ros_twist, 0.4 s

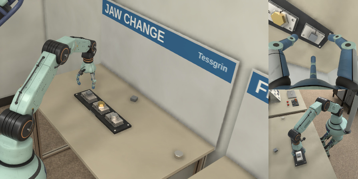R 521 339 132, 1 2 -100, -3 100 2, 92, tips 0 -55 147, 46 27 147, -46 27 147. Base. Camera -305 -1116 1128, 54 66 -53, 80 -60 7

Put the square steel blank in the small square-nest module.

twist: {linear: {x: -0.070, y: -0.001, z: 0.111}, angular: {x: 0.00, y: 0.00, z: 0.00}}
gripper: {position: 0.142}
thumb: {thumb_x: 0.000, thumb_y: -0.035, thumb_z: -0.001}
index: {index_x: 0.025, index_y: 0.013, index_z: 0.000}
middle: {middle_x: -0.024, middle_y: 0.016, middle_z: 0.000}
cmd_vel: {linear: {x: 0.000, y: 0.000}, angular: {z: 0.000}}
